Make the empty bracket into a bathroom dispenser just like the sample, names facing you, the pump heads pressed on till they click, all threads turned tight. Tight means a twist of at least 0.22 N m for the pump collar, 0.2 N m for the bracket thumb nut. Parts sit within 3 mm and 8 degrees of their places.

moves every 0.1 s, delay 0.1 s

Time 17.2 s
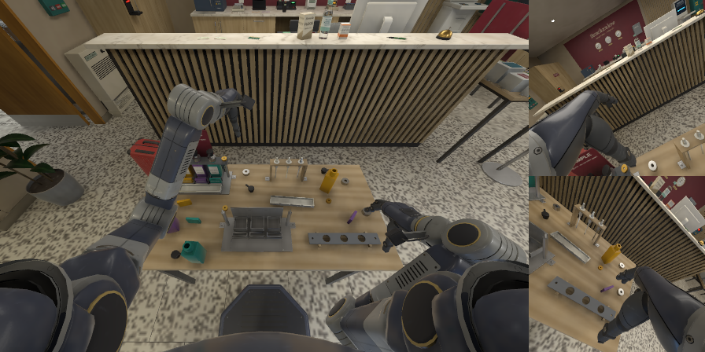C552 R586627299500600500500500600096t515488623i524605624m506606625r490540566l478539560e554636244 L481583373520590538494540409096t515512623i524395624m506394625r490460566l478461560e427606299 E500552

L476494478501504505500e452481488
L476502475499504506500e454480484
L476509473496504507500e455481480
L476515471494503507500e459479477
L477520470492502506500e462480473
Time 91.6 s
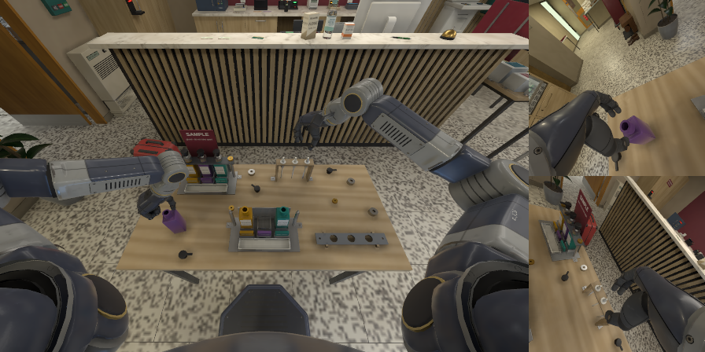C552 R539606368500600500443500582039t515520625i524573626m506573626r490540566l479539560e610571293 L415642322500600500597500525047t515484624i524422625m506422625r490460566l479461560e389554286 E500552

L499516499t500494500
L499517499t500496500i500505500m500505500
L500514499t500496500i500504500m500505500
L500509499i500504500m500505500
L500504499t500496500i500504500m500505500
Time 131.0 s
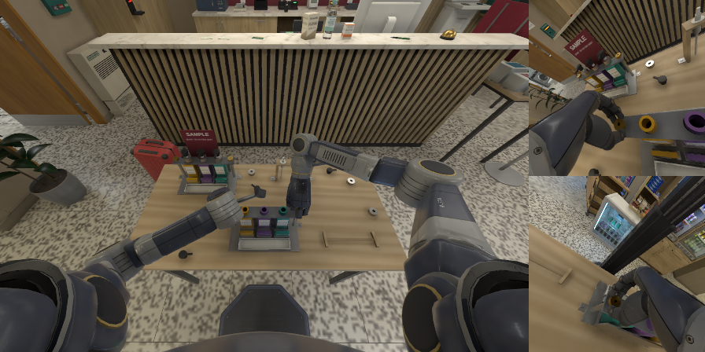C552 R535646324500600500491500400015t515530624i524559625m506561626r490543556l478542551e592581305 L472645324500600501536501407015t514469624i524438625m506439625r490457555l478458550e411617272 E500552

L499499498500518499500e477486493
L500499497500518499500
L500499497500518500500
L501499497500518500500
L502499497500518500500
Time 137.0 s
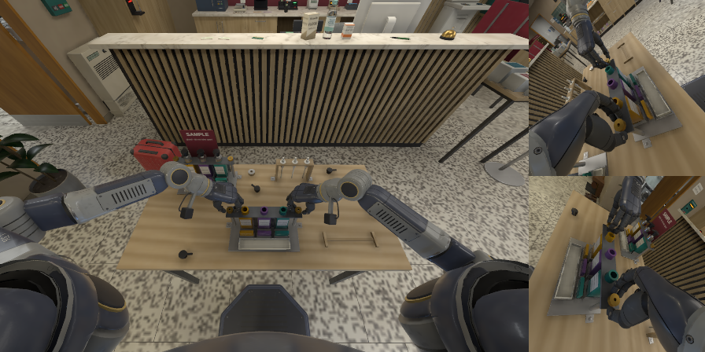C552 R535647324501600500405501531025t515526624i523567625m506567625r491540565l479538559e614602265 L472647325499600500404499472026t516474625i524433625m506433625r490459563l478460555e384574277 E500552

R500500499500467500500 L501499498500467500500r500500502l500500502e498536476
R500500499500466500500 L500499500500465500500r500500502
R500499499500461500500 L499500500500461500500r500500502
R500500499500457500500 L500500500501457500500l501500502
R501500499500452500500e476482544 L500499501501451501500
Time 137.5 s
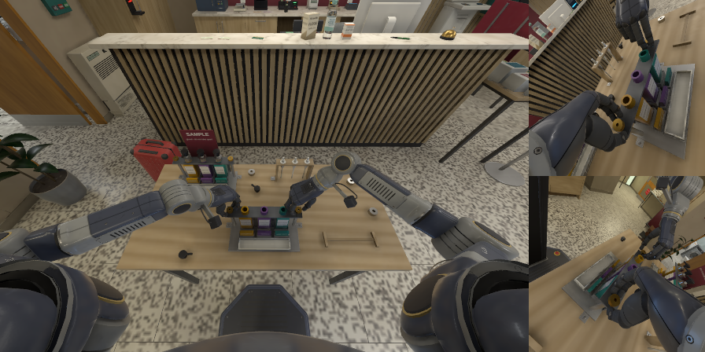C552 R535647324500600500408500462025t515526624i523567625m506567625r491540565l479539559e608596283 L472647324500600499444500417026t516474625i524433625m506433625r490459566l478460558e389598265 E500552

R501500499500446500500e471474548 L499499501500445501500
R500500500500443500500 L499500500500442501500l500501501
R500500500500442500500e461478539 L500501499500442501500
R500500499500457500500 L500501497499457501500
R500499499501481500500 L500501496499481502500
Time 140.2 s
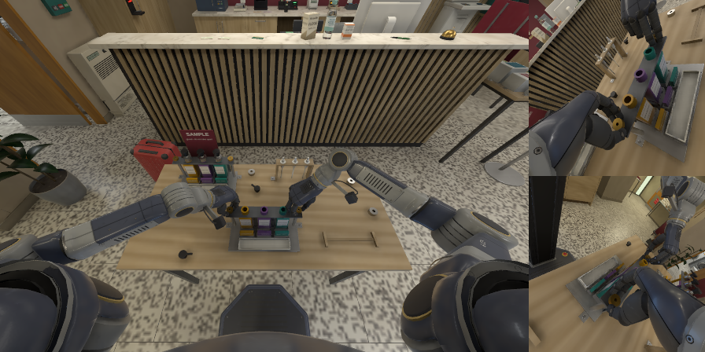C552 R535647324500600500402500482016t516531624i524562625m506563625r490540561l479540556e612596276 L472647324499600500426499432016t516468624i523438625m506437625r490460561l479460555e385587270 E500552

R500499500501534500500t501519493i498491496m499489495r500500497l500500498 L499499500500535499500m500512495r500500497l500499498
R500499500501533500500t501521492i498490497m499488495l500500498 L500499501500534499500
R500499500500536500500t501522492r500501497l500501498 L500499501500537500500r499499498l500500498e508508513
R500499500500538500500t500522492m500488495l500501498 L501499500500540500500e514525513
R500499500500540500500i498490496l500501498 L501499500500542499500
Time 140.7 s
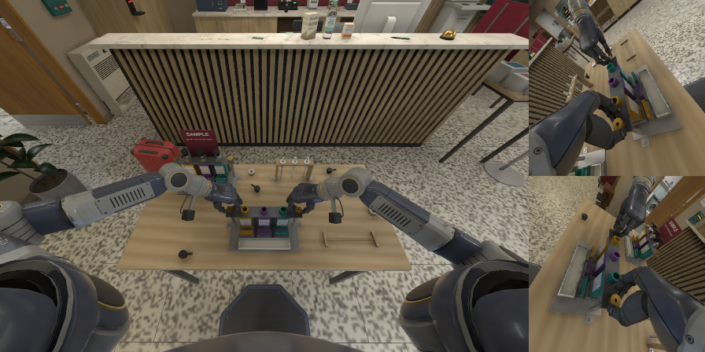C552 R535647324500600500412500548015t516532624i524561625m506563625r491541558l479541553e616600262 L472647324499600500400499495016t516468624i523438625m506437625r490459557l479459552e387581279 E500552

R500499500500544500500r499501499 L501499500499546499500t501476491r500499499l500499499
R500499500500548500500 L501499500500550500500e528499540
R500499501500552499500e457548487 L501499499500554500500
R501498501500555499500i499491497r500501499l500501499 L502499499500557501500r500499499
R501498501500553499500 L502499499499554501500e542488540
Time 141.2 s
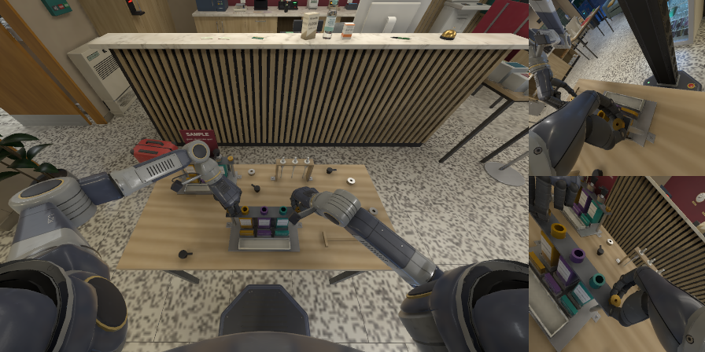C552 R534647324499600499486500599015t515531624i523560624m506562625r490542557l478541551e598622253 L472647325500600501439499579016t516469624i523438625m506437625r490458556l478458551e403581298 E500552

R501498501501549499500 L502499499499550500500e539483534
R502499499500539499500t502525491i499493498r500501500 L502499498499540500500
R502499498500521499500e472510504 L502498498500522501500
hold
R502499498 Lt500477492i499510497
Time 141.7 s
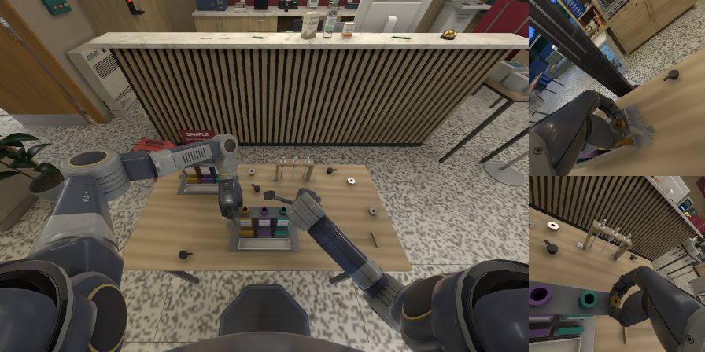C552 R534647324499600501541500591015t514530624i524559624m506562625r490543556l478542551e578631254 L472647324500600501491499600016t516469624i523438625m506438625r490457556l478458551e415576308 E500552

Lt499481494i499508498m500509497
R502499498499499499500t501515495i499496499m500493497 Lt499489497i500505499m500505498
R502499499499498499500t500503500i500499500m500499500 L501499498500499500500t500498500i499501500m500501500
R502499499500491499500t500499500i500501500m500501500e512495503 L501499498500491500500t501500500i499499500m500499500
R501499499500475499500t500498500i500502500m500503500e532487499 L501499498500475500500t501501500i499497500m500497500e483504489
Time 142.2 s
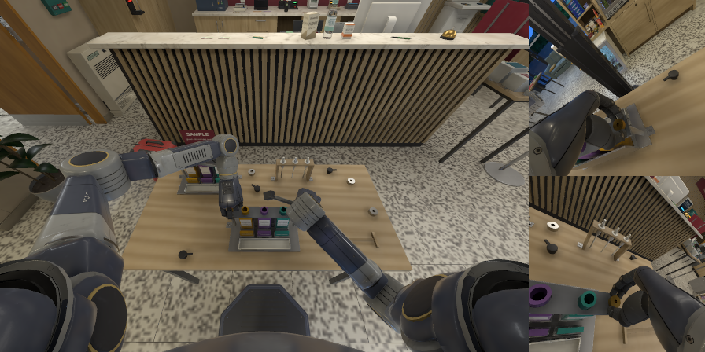C552 R534647324499600501536499593018t515528625i524560625m506562625r490543556l478542551e580631254 L472647324500600500486500599019t515471625i523438625m506437625r490457556l478458551e414577307 E500552

R501500498499461499500t500498499i500504500m500504500 L501500499500462500500t501502499i500496499m500496499
R502501497499453499500t499499499 L500500499500455500500e467509473
R501502497499447499500 L500499499500449499500i500498500m500499500
R500502497499445500500 L500499499500447499500i500500501e463506461
R501501497499447500500i500502500m500501500r500499502l500498504 L499499499500449500500
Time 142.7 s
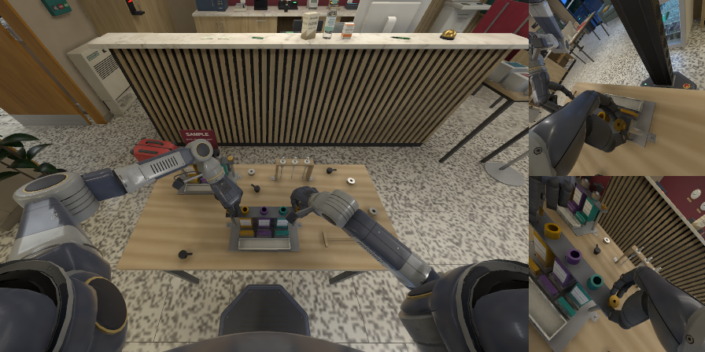C552 R534647324500600500451500587024t514526624i524564625m506566625r490543556l478542551e608613254 L472647324500600500415500552025t516474624i523434625m506433625r490457556l478458551e396581292 E500552

R502500498500451500500t500501500r500498506l500499503 L499500499501452500500i500501500r500500501e473499464
R501500499500455501500i500502501r500499505l501498506e518464526 L500500499501456499500t499500500i500499500r500503503l501502503
R501499500500458501500r500500504 L500499499500459500500m500499500r500502506l501503503
R500499500500459501500i500501500r500500503l501499504 L500499499500460500500l500502505
R500499500500461501500 L500499498500463500500r500500503e491500483
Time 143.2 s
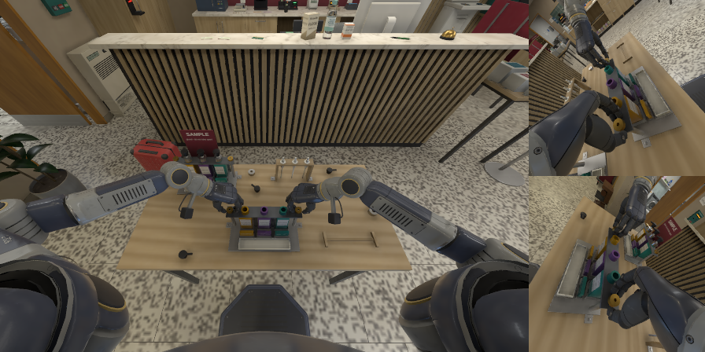C552 R535647324500600500402500521025t514526624i524566626m506567626r490541563l479539557e617596268 L472647325499600500404499471025t515473624i523433625m506433625r490460561l479461554e385577277 E500552

R500500499500464500500r500500502l500500502 L501500497500465499500r500500502l500500502e497529475
R500500499500464500500t501500500r500500502 L501500499500464500500r500500502l501500502e504545474
R500499498500461500500 L500499500501461500500r500500502
R500499499500458500500r500499501 L499499500501457501500i501500500r500500502l500500502
R500500499500454499500r500499501 L499499500500453501500r500500502l500500502
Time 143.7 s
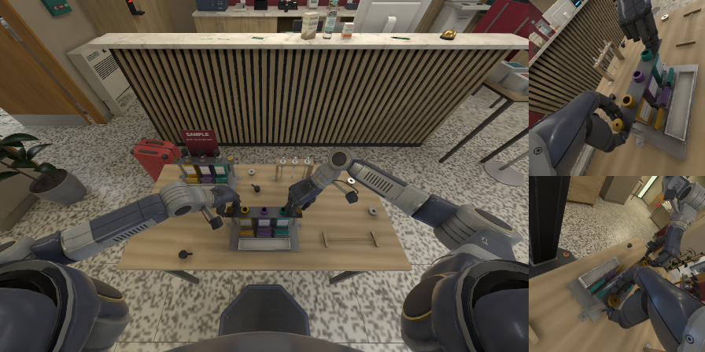C552 R535647324500600500414500450025t515526624i524567625m506567626r490541565l479539559e609592286 L472647324500600500447500415025t515474624i523433625m506433625r490460564l479461558e389599264 E500552

R500501499500447499500e467479545 L499500501500447501500r500500502
R500500500500444500500e463475544 L499500501500444501500
R500499500500445500500 L500500499500444501500
R500500499500452500500e466487526 L500501497500451501500
R501500499500472500500 L500502496499471502500
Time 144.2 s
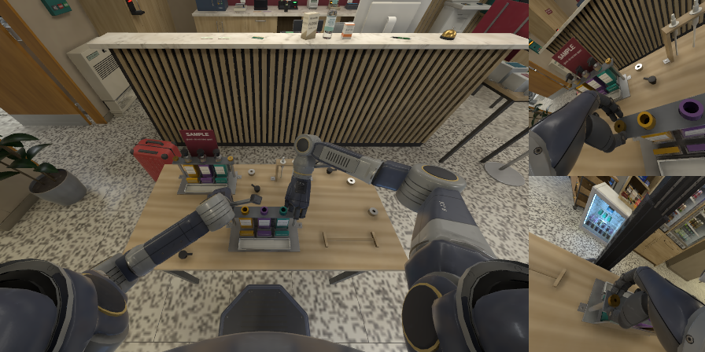C552 R534647324499600500495500400025t515526624i524567625m506567626r490540566l479539559e590582305 L472646325501600501542500409026t515474624i524433626m506433625r490460566l479461559e418624266 E500552

hold
hold
L500500498500500500500
hold
L500500499
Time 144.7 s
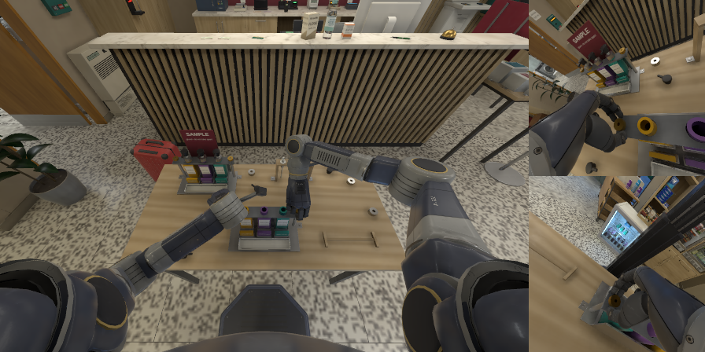C552 R535647324500600500503500400025t515526624i524567625m506567626r490540566l479539559e589581306 L472647324500600500550500413026t515474624i524433626m506433625r490460566l479461559e421625268 E500552

Rt500504501i500496501m500495500 Lt500496500i500506500m500505500
L500500499500501500500
R499499499501501500500t500504500i500495500m500494500 L500500499500502500500t500496500i500506500
R499499499501502500500t500501499i500493499m500499499 L500499498500503500500t500501500i499502500m500501500
R500500499500508500500t500507498i499495498m500497498 L500499498500508500500t501491497i499506498m500504498r500500499l500500499
R500500499500527500500t501516495i498491497m500492496r500500498l500500498e516506489 L500500500500527500500t502481494i498510496m499509496r500500497l501500497e469485493
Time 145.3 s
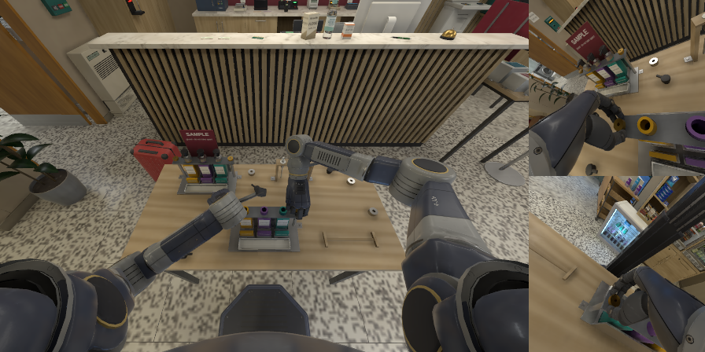C552 R534647324500600500500500400019t515529624i525562626m506564626r490540566l479539559e590582305 L472647324500600500546500411020t515471624i524437626m506436626r490460566l479461559e419625267 E500552

R500499499500545500500t502521494i498491497m500490497r500500497 L500500500500546500500t502476492i498514495m499512495
R500499499500553500500t503519494i498490497l501500497e536514468 L499499498500555500500t502476492i498511496r500500497e440457487
R500499499500555500500t503520494i498489497m499491497r500500497 L500499498500557500500t502476491i498511496r500500497l501500497
R500499499500551500500t503521493i498489496m499490495r500500497l501501498e532513462 L500500498500552500500
R500499499500546501500t504523492i498487496m499489495l500500498 L500500498500547499500i497512496r500500497
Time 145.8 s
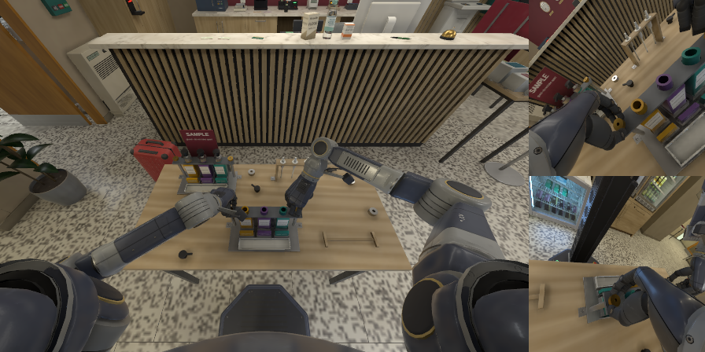C552 R535647324501600500423500437016t515531624i524562626m506562625r490540562l479540556e608589288 L472647324499600500459499409015t516468624i525439625m505438625r490460561l479461555e391602264 E500552

R500499499500542501500r500500497l500500498e522508465 L500500499500544499500t501478492m500511495r500500497l500500498
R500499500500538500500t502518494i498490497m500492497l500500498 L500500499500540499500
R500499500501536500500r500501497l500501498 L500500500500537499500e497466523
R500499499501536500500l500501498 L500500500500537500500i498513495m501512495r499499498l500499499
R500499499500538500500r500501498l500501498 L500499500500539500500e511512515
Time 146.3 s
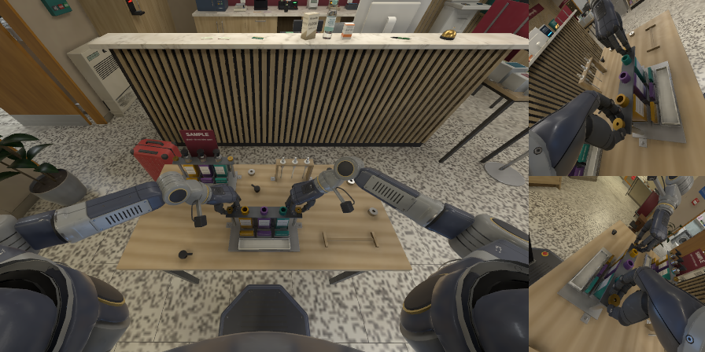C552 R535647324500600500400500508016t516531624i525562626m506562625r490540558l479540553e617593271 L472647324499600500407499463015t515468624i524439625m505437625r491460558l479461553e385579275 E500552

R500499499500541500500 L501499500500542500500
R500499499500542500500t501519494i497489496r499501499l500501499 L501499499500544499500r500499499l500499499
R499499499500542500500t502522493i497488496m500490496 L500499499500545500500
R499499499500544500500t503525491i497486495m499489495r499501499 L500500499500545500500
R500499500500548500500t503526490r500502499 L501500499500548500500i497512496r500498499l500499499e531492540
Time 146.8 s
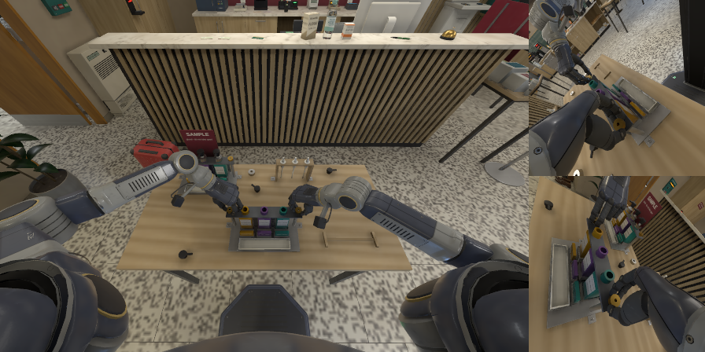C552 R534647324500600500435501576016t515531624i524561626m506562625r490542557l478542551e615604259 L472647324500600500410500543015t515468624i525440625m507437625r490459557l478459551e396585289 E500552

R500499500500552500500 L501499498500553500500
R500499501500555500500 L500500498500556501500e541483541
R500498501500555499500 L501500499500556501500e542481536
R501499499500538499500 L501499499500538500500
R501499499500515499500 L500499499500515500500
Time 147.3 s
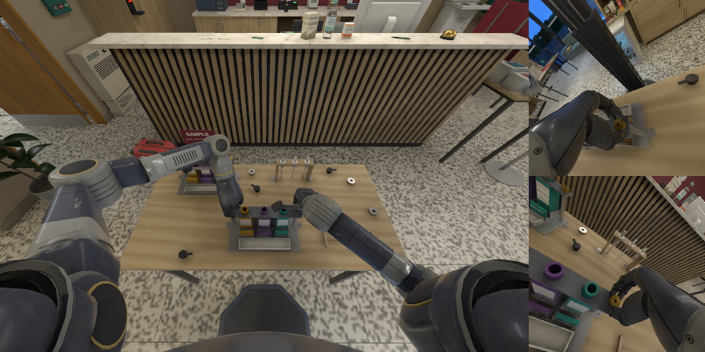C552 R534647324499600500525501597015t514530624i524559625m505561625r490543556l478542551e589626259 L472647324500600500486500599015t516469624i524440625m507438625r490457556l478458550e415578307 E500552

hold
hold
R501499499500499499500t502517495i498493498m501494498 L500500498501499501500t500485496i499507498m499506498
R501499499500494499500t500503500i500499500m500499500 L500500498501494500500t500497500i500501500m500501500
R501499500500473499500t500499500i500501500m500501500 L500499499500474500500t500501500i500499500m500499500e482504488
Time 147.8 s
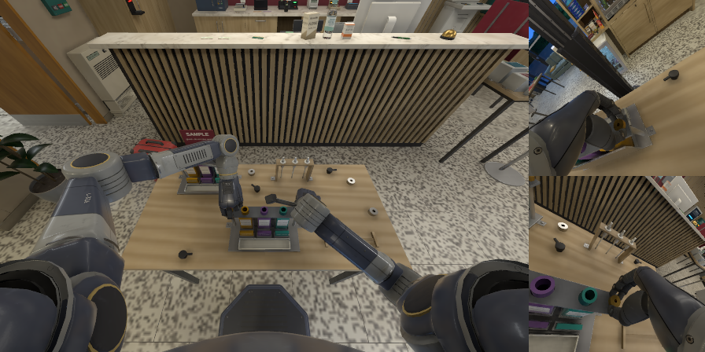C552 R534647324499600500530500595015t515530625i524560626m505561625r490543556l478542551e589626259 L472647324500600500490500599016t516470624i524440625m506438625r490457556l478458550e414578307 E500552

R501499499500452499500t500498500i500502500m499502500 L500500499500453500500t500502500i500497500m501497500
R501500498500445499500t499498499i500504500m500504500 L500500499500446500500t501503500i500496500m500496500e461511466
R501501497499446500500t499498499i500506500m500505500r500499501l500499501 L500500499500447499500
R501501498499450500500r500500503l500500503 L500500499500450499500t501502500m500499500e467506463
R501500499500454500500t500500499m501502500r500499505l500499504 L500499499500454500500t500500499i499497500r500501502l500500502
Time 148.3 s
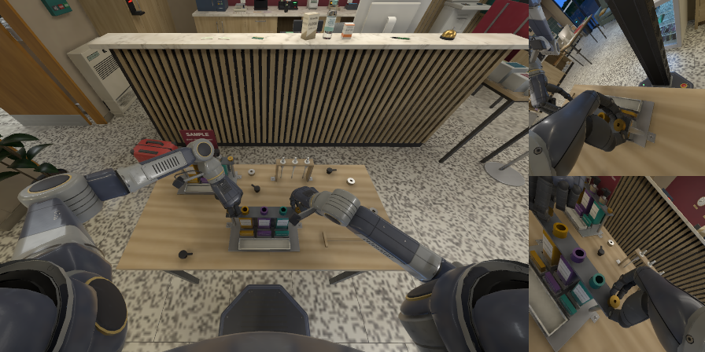C552 R534647324501600500446501584025t515526624i524565625m505566625r490543556l478541551e615603260 L472647324500600500417500556024t516474625i524435626m507433625r490457556l478458550e395583290 E500552

R501500500500456501500t500501500r500497505l501497504 L499499499500457500500t499500500m500499500r500502506l500501503
R502500500500457501500r500498505l501498505e506470525 L499500499501458500500m500499500r500501504l501502506e480497470
R501499500500458501500r500499504 L500500499501458500500r500501503l500501503
R500499500500458501500r500501503 L500499499500459500500r500500502e488496479
R500499500500460500500r500500502l500500502 L500499498500461499500l500500502e495519474
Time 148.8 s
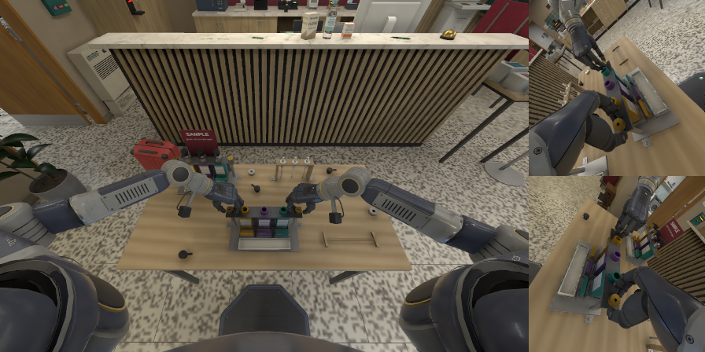C552 R535647324500600500402500518025t515526624i524566625m506567625r490541564l479539558e618589273 L472647324499600500403499477026t516474625i523433626m507433625r490459561l478460555e385581275 E500552

R500499500500461500500 L500500498500462499500r500500502e502537471
R500499499500460500500r500499501 L500500499500460500500r500500502
R500499499500457500500 L500499500500457501500r500500502l500500502e519548479
R500500499500454500500 L500499500501454501500r500500502
R500500499500450500500e465489540 L500499500501448501500l501500501
